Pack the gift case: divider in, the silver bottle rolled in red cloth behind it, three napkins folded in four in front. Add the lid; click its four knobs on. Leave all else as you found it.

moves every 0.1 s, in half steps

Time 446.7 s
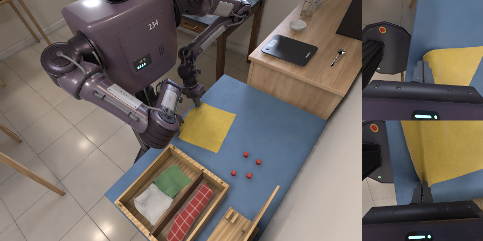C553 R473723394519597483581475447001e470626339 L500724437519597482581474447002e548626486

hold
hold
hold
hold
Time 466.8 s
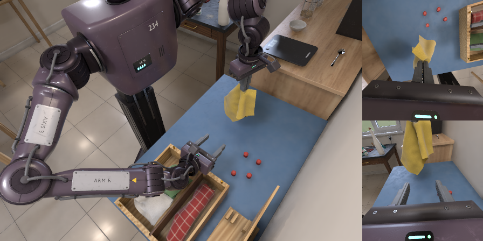C553 R513672353563529572575501434059e404606297 L540644387500600500411500453002e559553456

R496500502503500496500 L498498501500532500500e495492496
R497500499503500496500 L498498501500532500500
L499498503500532500500
R498500501504500498500 L499498503500532500500
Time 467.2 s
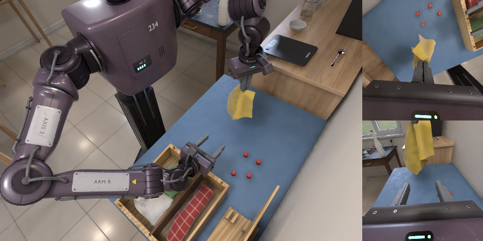C553 R513672352564526572575501434059e404607297 L540644387500600500403500477002e558552456

R498500501 L498498501500534500500
R498500501501500497500 L498500501500534500500
R498500501503500496500 L498500501500532500500
R496500502 L498498501500532500500e496492497
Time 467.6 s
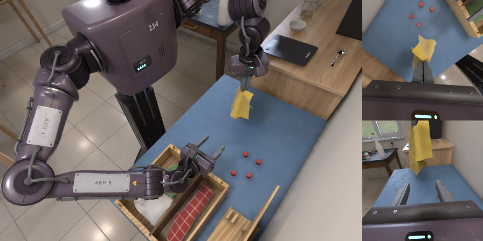C553 R513672352564524573575501434059e404609297 L540644386500600500400500503002e558552455

R496500502504500498500 L498498501500530500500
L497498504500524500500
L497500504500516500500
L499500503500510500500
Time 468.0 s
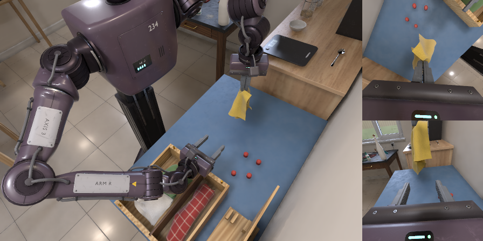C553 R513672352564522573575501434059e403609298 L540644387500600500402500519002e557551456

hold
hold
hold
hold
